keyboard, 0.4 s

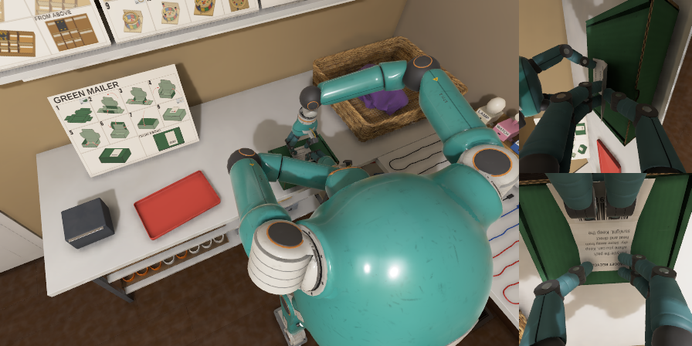R 163 854 694, -1 100 0, -92 -1 -38, 35, tips 0 -27 145, 12 26 147, -12 26 147. L 193 839 620, -30 58 75, 21 81 -55, 0, tips 0 4 144, 12 -8 146, -12 -8 146. Base. Camera 936, 1 83 56, 100 -2 0

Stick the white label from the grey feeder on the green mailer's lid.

R> d19 r21 w8 x1 L> d3 s4 thumb 0 6 3 index 0 -7 4 middle 0 -7 4
